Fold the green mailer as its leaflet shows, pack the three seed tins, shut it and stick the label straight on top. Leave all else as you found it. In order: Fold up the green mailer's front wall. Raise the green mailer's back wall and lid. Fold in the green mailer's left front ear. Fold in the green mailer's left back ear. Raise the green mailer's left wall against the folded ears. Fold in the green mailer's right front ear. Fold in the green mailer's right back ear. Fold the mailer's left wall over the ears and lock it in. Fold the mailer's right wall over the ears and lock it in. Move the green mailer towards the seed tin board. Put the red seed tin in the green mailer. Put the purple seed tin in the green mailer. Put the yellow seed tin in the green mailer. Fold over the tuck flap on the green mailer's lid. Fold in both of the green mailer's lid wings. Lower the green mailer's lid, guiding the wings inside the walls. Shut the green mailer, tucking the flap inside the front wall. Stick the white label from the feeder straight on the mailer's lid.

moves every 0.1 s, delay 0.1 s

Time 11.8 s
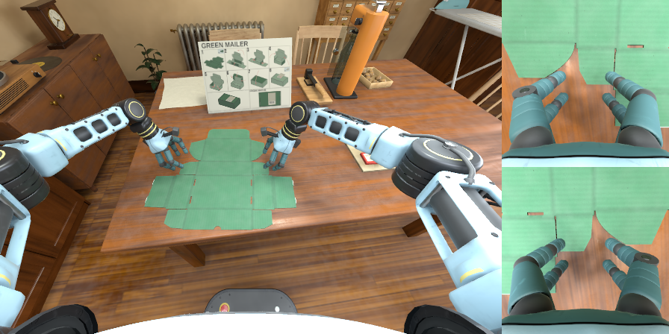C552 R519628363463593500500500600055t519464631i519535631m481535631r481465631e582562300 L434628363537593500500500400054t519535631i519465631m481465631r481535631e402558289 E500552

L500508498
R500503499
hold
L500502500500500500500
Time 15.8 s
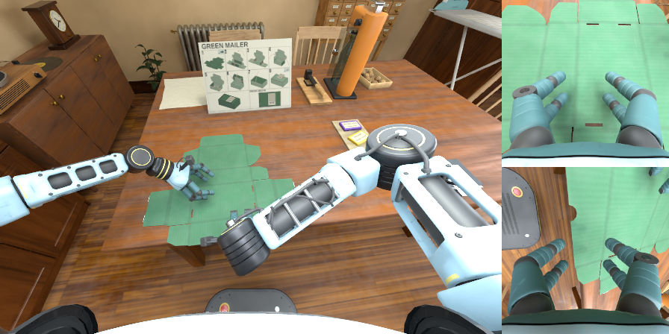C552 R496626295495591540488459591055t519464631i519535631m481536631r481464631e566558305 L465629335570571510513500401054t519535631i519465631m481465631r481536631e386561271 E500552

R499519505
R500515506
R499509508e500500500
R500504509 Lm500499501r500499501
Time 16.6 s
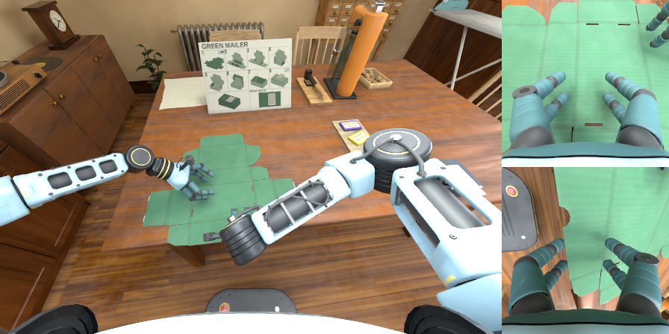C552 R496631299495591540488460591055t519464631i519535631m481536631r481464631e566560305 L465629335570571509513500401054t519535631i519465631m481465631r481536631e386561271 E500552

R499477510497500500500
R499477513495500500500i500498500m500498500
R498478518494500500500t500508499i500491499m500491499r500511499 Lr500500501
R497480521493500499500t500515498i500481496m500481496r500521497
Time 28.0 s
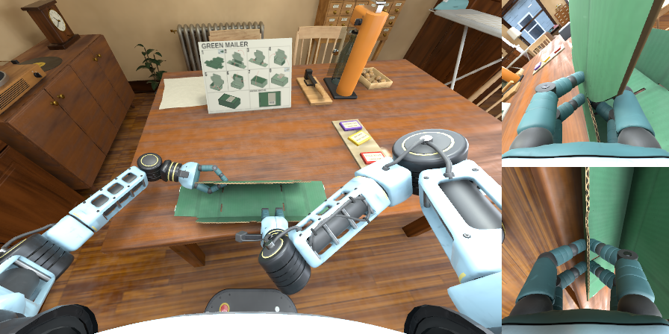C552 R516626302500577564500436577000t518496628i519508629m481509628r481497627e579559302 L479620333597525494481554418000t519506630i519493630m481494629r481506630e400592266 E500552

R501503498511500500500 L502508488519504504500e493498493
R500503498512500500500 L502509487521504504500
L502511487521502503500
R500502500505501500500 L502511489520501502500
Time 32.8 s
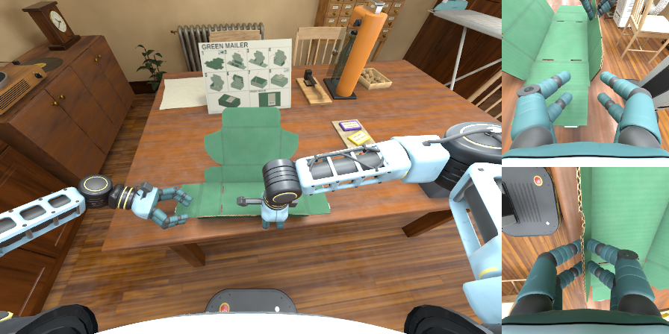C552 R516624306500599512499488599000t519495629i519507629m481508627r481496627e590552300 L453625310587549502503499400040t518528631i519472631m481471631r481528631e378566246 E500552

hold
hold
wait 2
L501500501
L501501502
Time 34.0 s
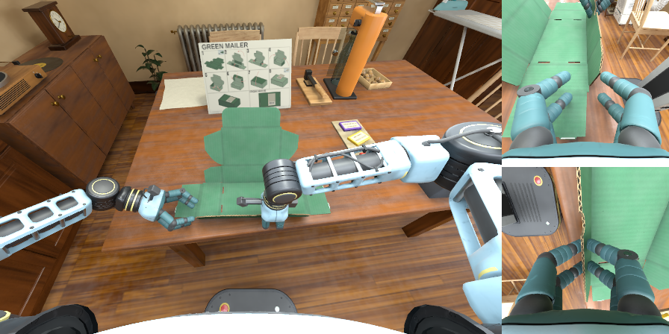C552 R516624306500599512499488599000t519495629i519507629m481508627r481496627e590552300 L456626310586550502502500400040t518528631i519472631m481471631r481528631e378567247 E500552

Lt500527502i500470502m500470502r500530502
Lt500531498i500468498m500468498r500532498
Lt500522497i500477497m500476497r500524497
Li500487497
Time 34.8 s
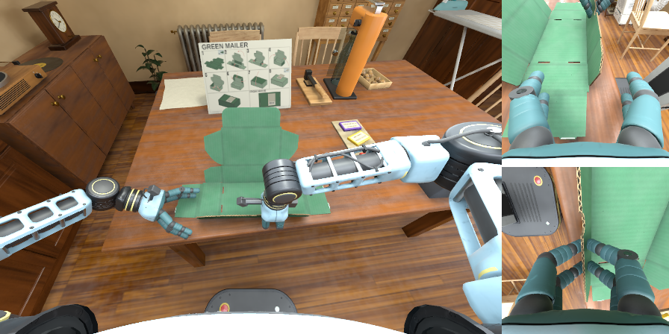C552 R516624306500599512499488599000t519495629i519507629m481508627r481496627e590552300 L456626310586550502502500400112t518566631i519434631m481434631r481566631e378567247 E500552

Lt500488500r500488500
Lt500489499i500511499m500510499r500489499
Lt500496499i500509499m500509499r500496499
Lt500496500i500504500m500503500r500496500
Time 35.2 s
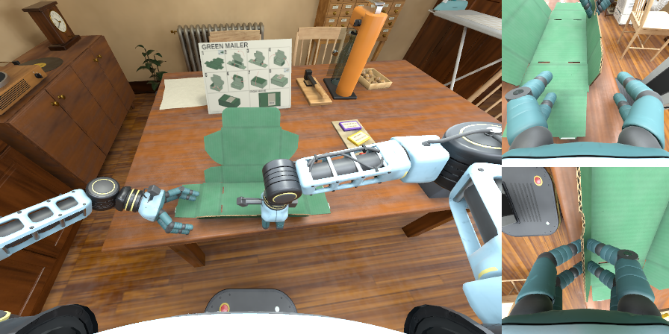C552 R516624306500599512499488599000t519495629i519507629m481508627r481496627e590552300 L456626310586550502502500400087t518551631i519448631m481447631r481552631e378567247 E500552

Lt500497500i500503500m500504500r500496500
Lt500493501i500508501m500508501r500490501
Lt500498500i500502500m500503500r500497500
hold
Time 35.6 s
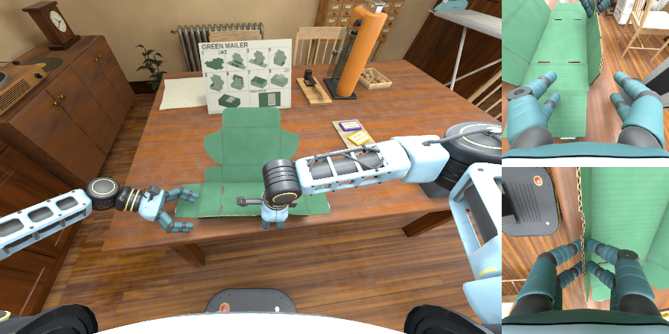C552 R516624306500599512499488599000t519495629i519507629m481508627r481496627e590552300 L456626310586550502502500400076t518546631i519454631m481454632r481546631e378567247 E500552

Lt500502500
hold
Li500499500r500501500
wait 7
L501500501
L507502503
L513505505t500502500i500498500m500497500r500502500
L519506506
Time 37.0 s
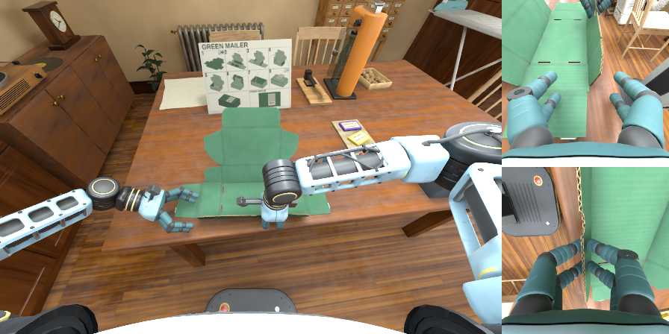C552 R516624306500599512499488599000t519495629i519507629m481508627r481496627e590552300 L456627310586550502502500400079t518548631i519453631m481453631r481547631e378567247 E500552

L519506508501499500500r500502500
L515502514
L509499521
L507495527
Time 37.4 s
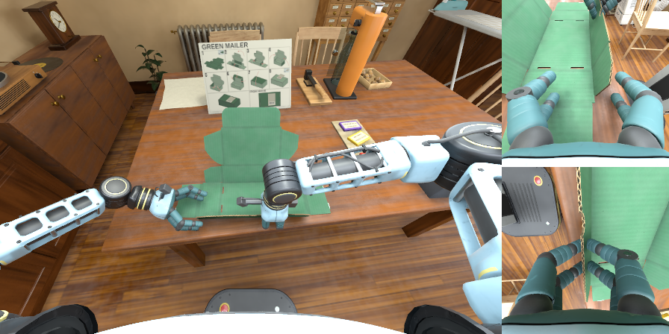C552 R516624306500599512499488599000t519495629i519507629m481508627r481496627e590552300 L462628313587550502503500400082t518549631i519451631m481450631r481549631e381573250 E500552

L510494529
L517495525
L524496519
L532498511500502500500t501498500
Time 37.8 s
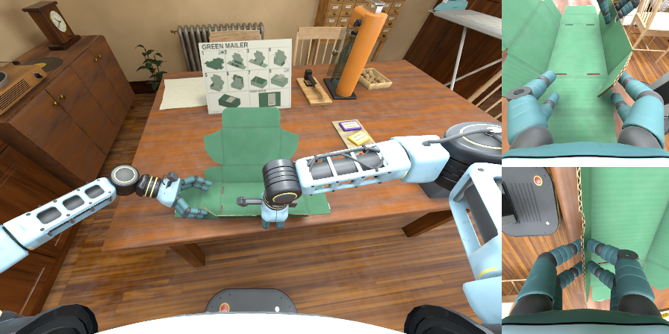C552 R516624306500599512499488599000t519495629i519507629m481508627r481496627e591552300 L465627322587550502502500400084t518551631i519451631m481450631r481549631e385578256 E500552

L537500504500505500500
L537502498500508501500t501498500
L533502495500508501500
L523501494t500499500
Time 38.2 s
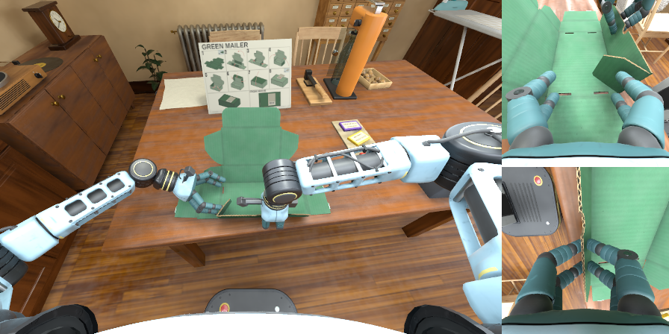C552 R516624306500599512499488599000t519495629i519507629m481508627r481496627e590552300 L476626324587550498497500400082t519549631i519451631m481450631r481549631e390583262 E500552

L511500496
L491498499t500501500e494494498
L472496502r500503500
L457494502
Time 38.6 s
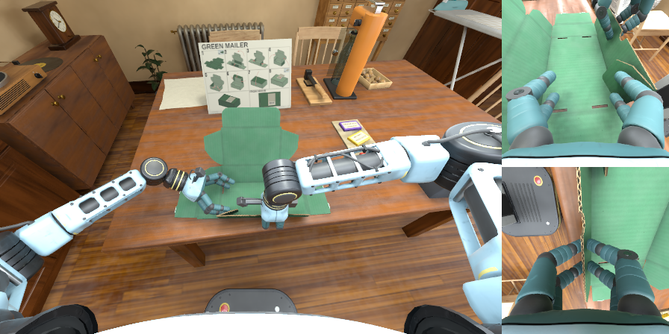C552 R516624306500599512499488599000t519495629i519507629m481508627r481496627e590552299 L481626323586551494492500400081t519548631i519451631m481450631r481547631e392584264 E500552

L451492501499500500500t499502500r500501500
L450489500494500501500
L450486502488499502500
L453481508482498503500
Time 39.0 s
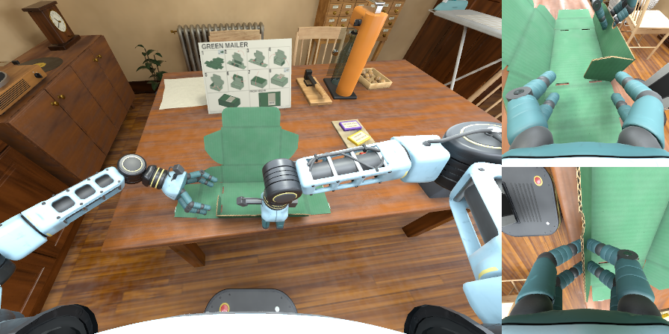C552 R516624306500599512499488599000t519495629i519507629m481508627r481496627e590552300 L466624323586551493493499400083t518550631i519451631m481450631r481550631e387579260 E500552

L459479517480498504500
L469486529479498504500t500499500
L479497537480498504500
L490503530485498503500
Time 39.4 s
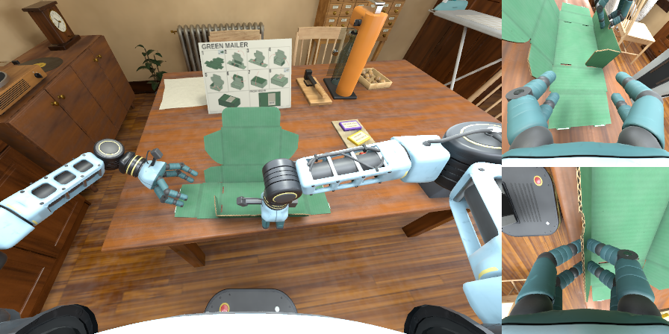C552 R516624306500599512499488599000t519495629i519507629m481508627r481496627e591552300 L451618328584551484496477403083t518550631i519451631m481450631r481550631e387576264 E500552

hold
hold
L501500500500500501500
hold
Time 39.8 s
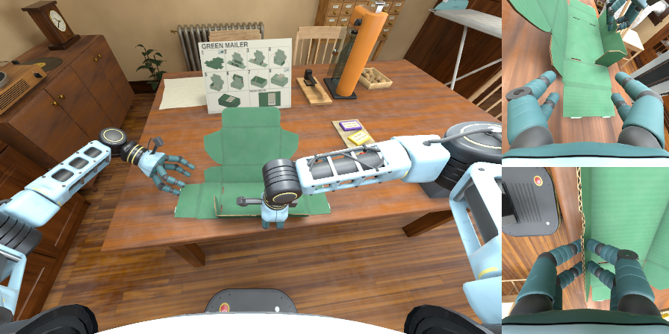C552 R516624306500599512499488599000t519495629i519507629m481508627r481496627e590552299 L448618335584551479498464407082t518549631i519451631m481450631r481550631e392577272 E500552

hold
L511506511493499502500
L522511520486498503500
L533510519481498504500
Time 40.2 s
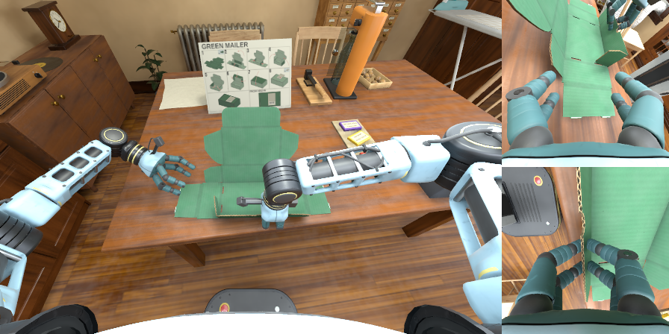C552 R516624306500599512499488599000t519495629i519507629m481508627r481496627e591552300 L448619335583551478498463407082t518549631i519451631m481450631r481550631e393578273 E500552

L537505509481498504500e527502525
L531498493487498503500
L520493480
L512490473498499501500
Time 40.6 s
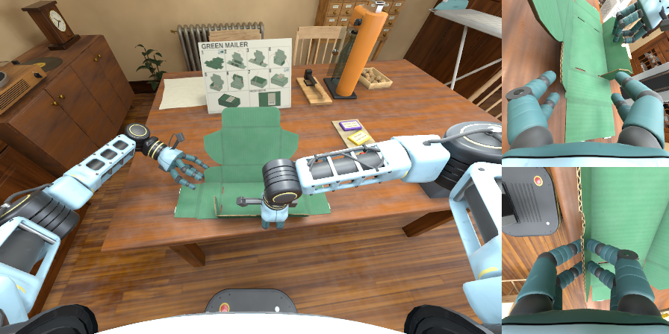C552 R516624306500599512499488599000t519495629i519507629m481508627r481496627e590552299 L460621339582548469502444417082t518549631i519451631m481450631r481550631e403579282 E500552

L511489470
L517490473
L524491476
L531493484
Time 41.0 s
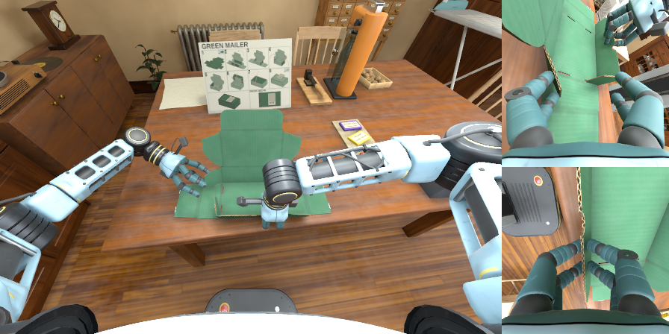C552 R516624306500599512499488599000t519495629i519507629m481508627r481496627e591552299 L464617330582549470504443418084t518549631i519449631m481450631r481550631e396579275 E500552

L535495491i500502500
L536500500i500503500
L534503505
L524504507
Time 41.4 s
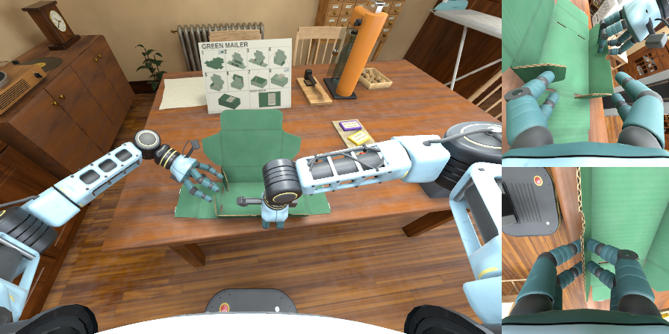C552 R516624306500599512499488599000t519495629i519507629m481508627r481496627e591552300 L475616326582549469503443418084t518549631i519450631m481450631r481550631e397580275 E500552

hold
L497499497
L484495490i500500501e485492490
L472493488
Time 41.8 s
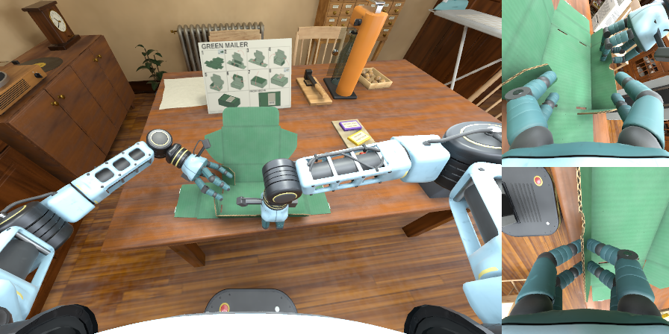C552 R516624306500599512499488599000t519495629i519507629m481508627r481496627e590552299 L481616327582549469503443418081t518549631i519452631m481450631r481550631e400582278 E500552

L464495490
L460498496i500499500
L458502500500501500500t500494500i500505499m500505500r500495500
L459506502506501500500t500488490i500510489m500511491r500489490
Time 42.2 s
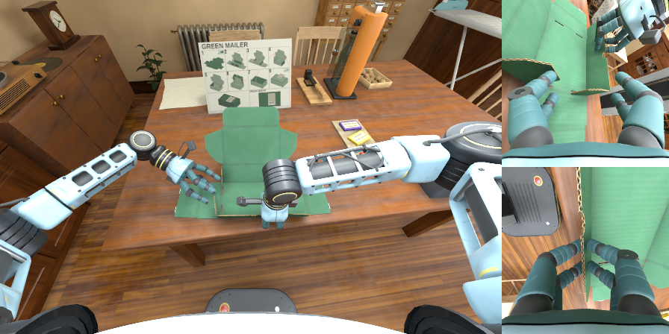C552 R516624306500599512499488599000t519495629i519507629m481508627r481496627e590552300 L470615324582549469503443418082t518549631i519452632m481450631r481550631e393578272 E500552

L461509501513500500500t500487486i500511487m500511489r500489488
L460511499518500500500t500485483i500516483m500517483r500483483
L457513498520500500500t501489488i500513487m500514486r500486486
L455515499520500500500t500497499i500507497m500508497r500492497
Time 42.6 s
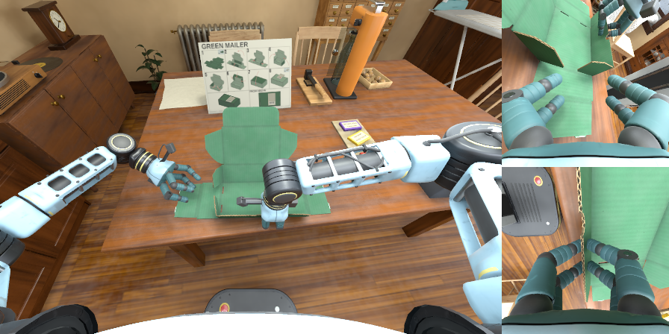C552 R516624306500599512499488599000t519495629i519507629m481508627r481496627e590552299 L456617324582552475503453412054t519534618i519464620m481463622r481537621e388576266 E500552

L454515498520500500500t500497497i500503496m500503496r500497496
L457514499520500501500t500495498i500505498m500505498r500495498
L460513498520500501500t500487492i500517491m500517491r500483491
R501504500 L467511499520500501500t500499499i500502498m500502498r500498498
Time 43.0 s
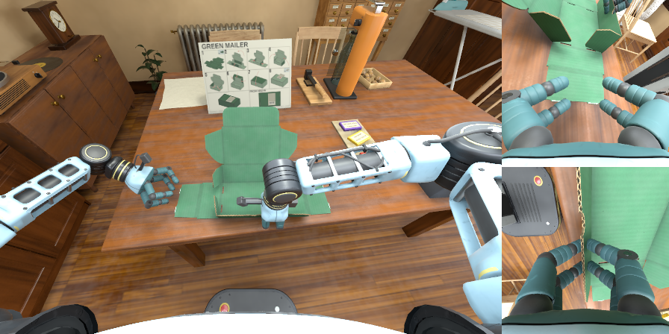C552 R516624306500599512499488599000t519495629i519507629m481508627r481496627e591552300 L440622324582556489503476403038t519527612i519473613m481472614r481527614e383572257 E500552

R502500500499500501500 L473509499519500500500t500495496i500509493m500510492r500490493
R504495501499500505500 L484505499514500500500t500506502i500492501m500492500r500508501
R507490500499500511500 Li500493502m500493501
R510486499499500515500 L499500498
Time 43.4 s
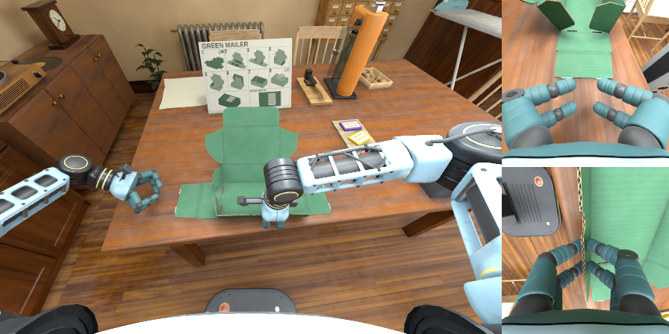C552 R517623306499599511499489599000t519495629i519507629m481508627r481496627e592552298 L430626323582557501503498400024t519521609i519481608m481481608r481519608e380568251 E500552

R511485498500500516500
R508489499500500512500
Lt500501500
hold
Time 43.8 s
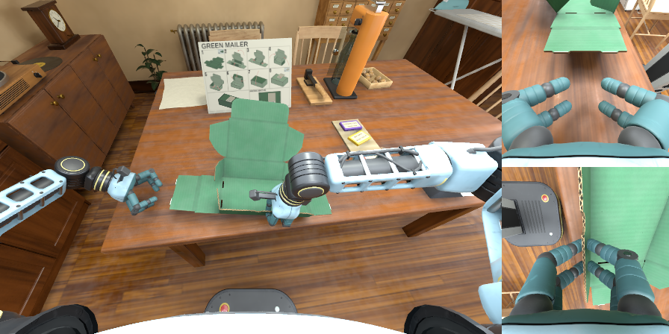C552 R519619306482598511501489599000t519495629i519508629m481508627r481496627e603551291 L429626323582558503503500400037t519526611i519474611m481473611r481526611e379567250 E500552

hold
hold
hold
L501499499
L501499498
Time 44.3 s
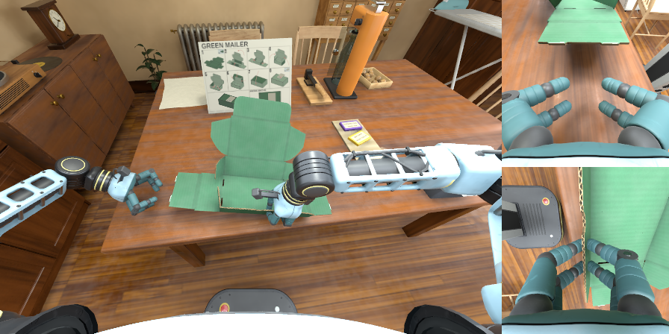C552 R519618306481598511501489599000t519495629i519508629m481508627r481496627e604551290 L429626323582558503503500400037t519527611i519474611m481473611r481527611e379568250 E500552

L502498498
hold
hold
hold
